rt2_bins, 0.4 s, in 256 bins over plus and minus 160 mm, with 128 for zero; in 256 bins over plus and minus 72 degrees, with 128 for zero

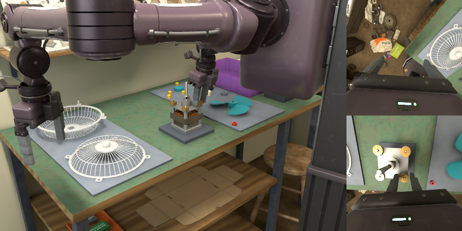R 389 -135 126, 17 -2 -99, -13 -99 -1, 31. L 443 462 196, 0 0 -100, 33 -95 0, 110. Base. Camera -218 866 589, 54 -74 -41, -81 -58 -1

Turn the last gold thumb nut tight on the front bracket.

0 128 128 129 130 143 128 182 128 128 128 128 128 128 0 128 128 128
